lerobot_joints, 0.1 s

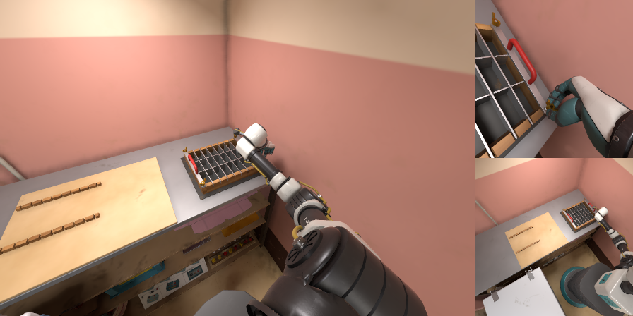R joints 20 47 84 8 -93 67, 432 -624 92, -3 -2 -100, 21 -98 1, 8, tips 15 33 124, 25 56 125, 6 56 125, -10 43 56, -22 42 51. Torso joints 358. Base. Head -45 38. Camera 67 -67 630, 53 -56 -64, -71 -70 2
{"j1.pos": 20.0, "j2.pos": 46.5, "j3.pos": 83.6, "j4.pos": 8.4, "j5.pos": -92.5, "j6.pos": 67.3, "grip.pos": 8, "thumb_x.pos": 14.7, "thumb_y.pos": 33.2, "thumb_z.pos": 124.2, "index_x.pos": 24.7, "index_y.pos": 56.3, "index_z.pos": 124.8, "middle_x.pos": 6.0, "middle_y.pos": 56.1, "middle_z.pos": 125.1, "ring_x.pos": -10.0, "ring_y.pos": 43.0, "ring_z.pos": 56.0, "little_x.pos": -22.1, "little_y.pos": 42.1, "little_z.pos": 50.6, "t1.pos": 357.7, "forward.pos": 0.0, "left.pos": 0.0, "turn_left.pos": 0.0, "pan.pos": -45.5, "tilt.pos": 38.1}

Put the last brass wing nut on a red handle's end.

{"j1.pos": 19.8, "j2.pos": 46.4, "j3.pos": 83.5, "j4.pos": 8.1, "j5.pos": -92.4, "j6.pos": 67.2, "grip.pos": 0, "thumb_x.pos": 15.5, "thumb_y.pos": 43.2, "thumb_z.pos": 121.3, "index_x.pos": 22.9, "index_y.pos": 49.2, "index_z.pos": 122.1, "middle_x.pos": 6.3, "middle_y.pos": 52.6, "middle_z.pos": 123.8, "ring_x.pos": -10.3, "ring_y.pos": 42.5, "ring_z.pos": 55.8, "little_x.pos": -21.7, "little_y.pos": 42.2, "little_z.pos": 50.5, "t1.pos": 357.7, "forward.pos": 0.1, "left.pos": -0.1, "turn_left.pos": 0.0, "pan.pos": -45.5, "tilt.pos": 38.1}
